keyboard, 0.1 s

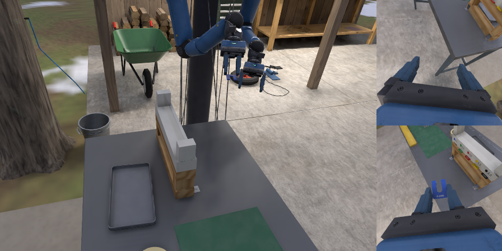R 190 428 977, -5 67 -74, -100 0 7, 37. L 330 589 1166, -17 63 -76, -98 -7 16, 94. Base. Camera 1578, 2 58 81, 100 -4 0

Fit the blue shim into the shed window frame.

R> x11 B 7 18 -1.9
